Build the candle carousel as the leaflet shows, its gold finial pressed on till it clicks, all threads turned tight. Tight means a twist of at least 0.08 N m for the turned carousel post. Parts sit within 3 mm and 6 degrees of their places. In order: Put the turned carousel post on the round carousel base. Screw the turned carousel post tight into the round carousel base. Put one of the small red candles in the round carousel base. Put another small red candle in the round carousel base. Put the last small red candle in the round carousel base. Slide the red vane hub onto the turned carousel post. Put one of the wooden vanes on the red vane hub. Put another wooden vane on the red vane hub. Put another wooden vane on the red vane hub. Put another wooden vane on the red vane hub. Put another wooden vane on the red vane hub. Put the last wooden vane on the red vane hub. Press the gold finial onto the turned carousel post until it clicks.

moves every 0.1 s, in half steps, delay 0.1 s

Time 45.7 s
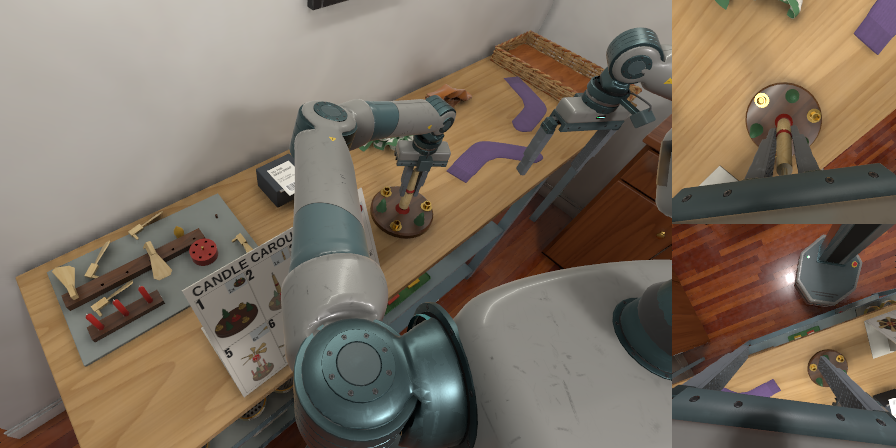C554 R634643398500600500401500485128e709589360 L571699425500600500600500494027e505609376

L498504498502646500500
L498504498502646498500
L498504498502646498500
L498504498502648498500
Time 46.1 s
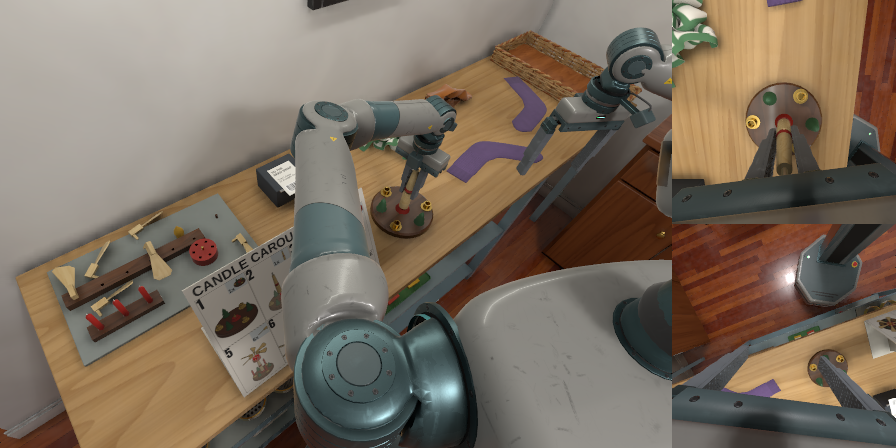C554 R634643398500600500401500485128e709589360 L571699425500600500565500424027e505609376

L498504498502648500500
L498504498502646500500
L498502498502646500500
L498502498502646500500
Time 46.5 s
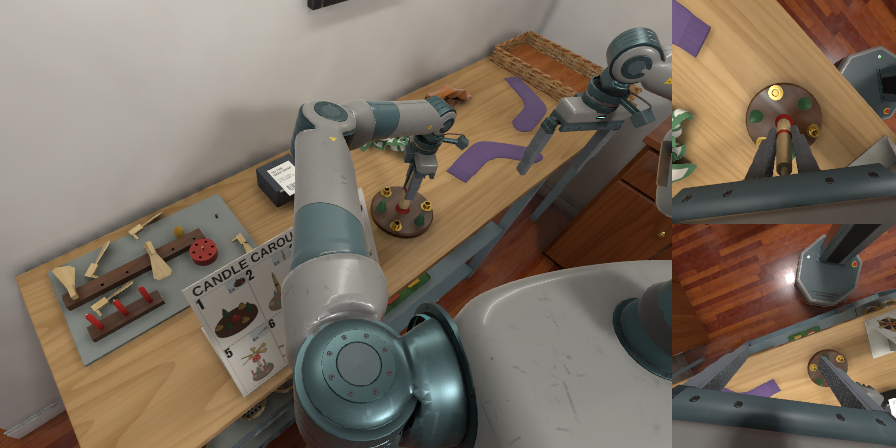C554 R634643398500600500401500485128e709589360 L571699425500600500491500400027e505609376

L498502498502646500500
L498502498502646498500
L498502498502646498500
L498502498502648498500
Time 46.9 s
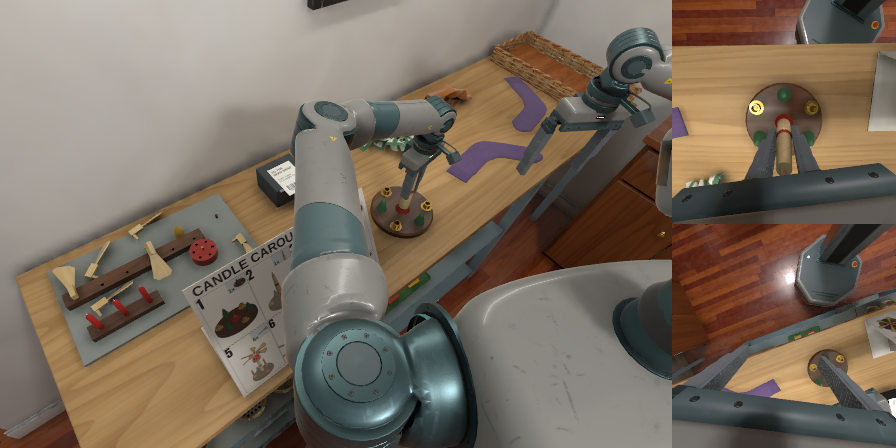C554 R634643398500600500401500485128e709589360 L571699425500600500423500436027e505609376

L498502498502648498500
L498502498502646498500
L498502498502646498500
L498502498502640498500
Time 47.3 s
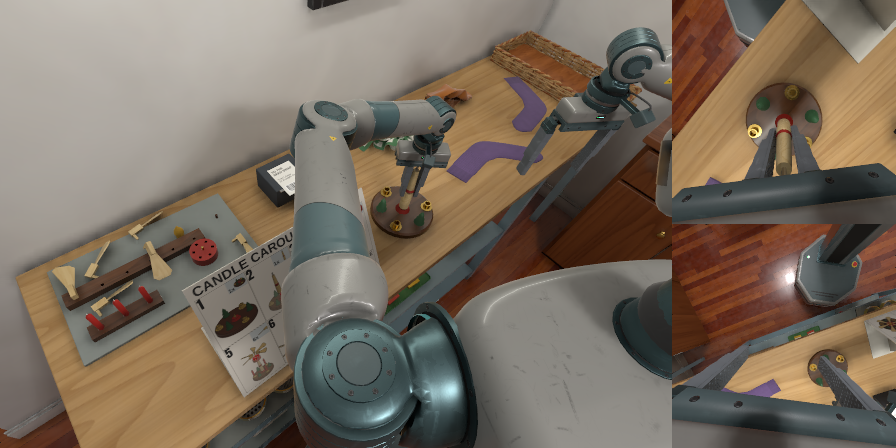C554 R634643398500600500401500485128e709589360 L571699425500600500401500511027e505609376

L498502498502602498500
L498502498502560498500
hold
hold
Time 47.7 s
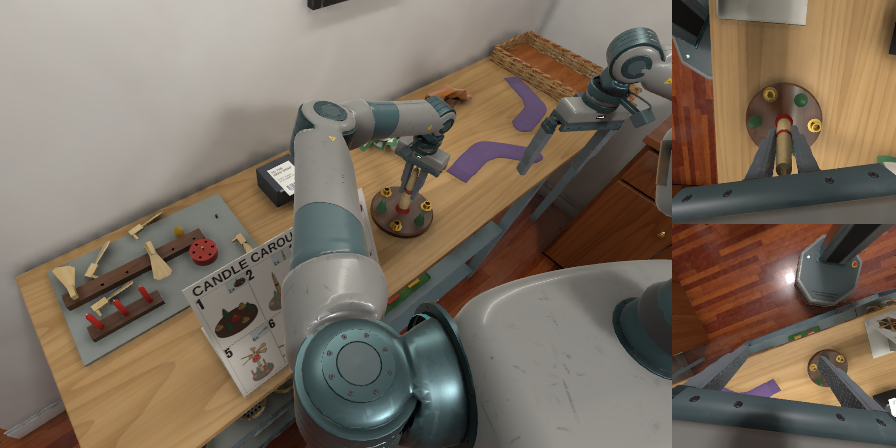C554 R634643398500600500401500485128e709589360 L571699425500600500425500566027e504609376

hold
hold
L498502498500500500511
hold
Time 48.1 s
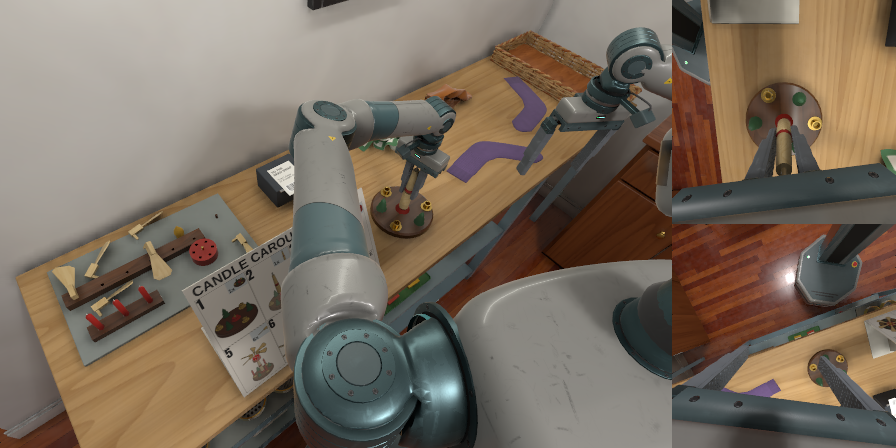C554 R634643398500600500401500485128e709589360 L571699425500600500427500569027e504609376

hold
hold
L498496498500476498500
L498494498500434498500e508494503
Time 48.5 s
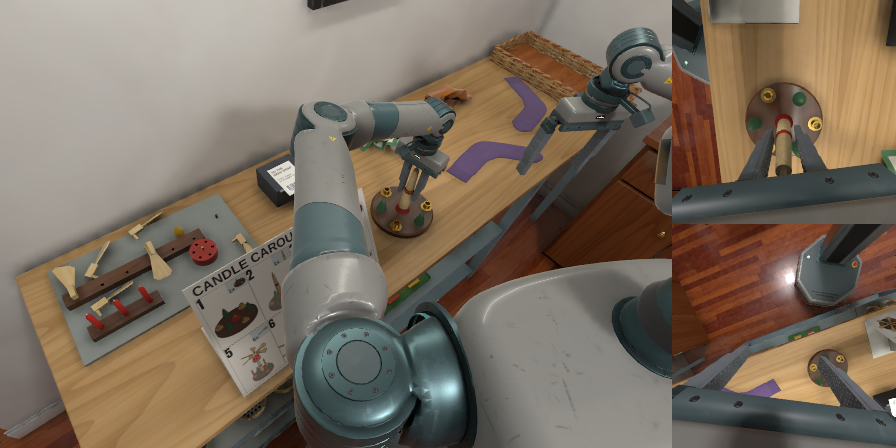C554 R634643398500600500401500485128e709589360 L571700425500600500427500569038e505609376

L498494498500394500500
L498494498500368500500
L499496496500360500500
L499498496500356500500
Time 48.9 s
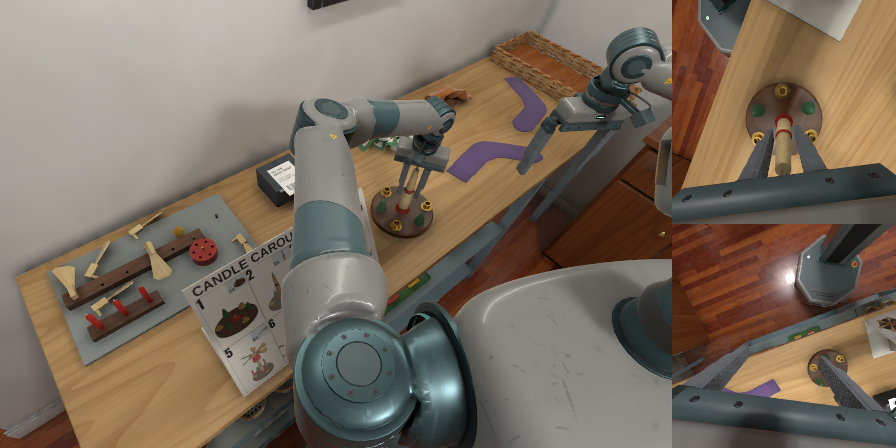C554 R634643398500600500401500485128e709589360 L571699425500600500402500521038e505608376

L498498498500356500500
L498498498500354498500
L498498498500354498500
L498498498498354498500
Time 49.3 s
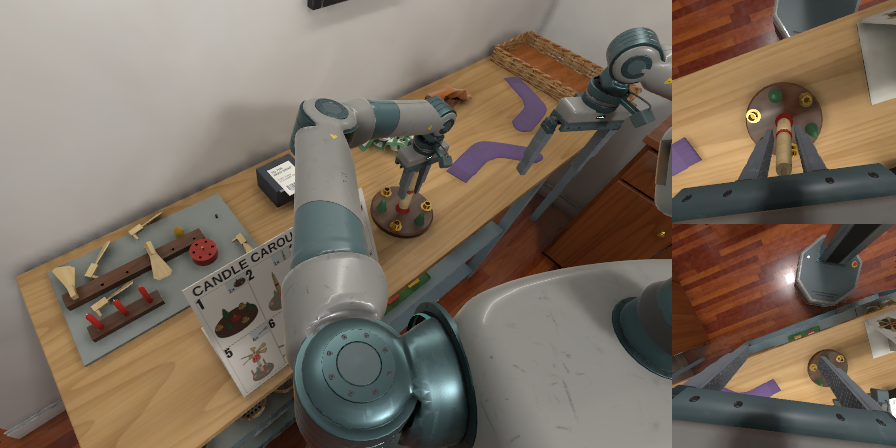C554 R634643398500600500401500485128e709589360 L571699425500600501417501445038e505608376

L499498496498356498500
L499498496498356500500
L499498496500356500500
L498498498500354500500
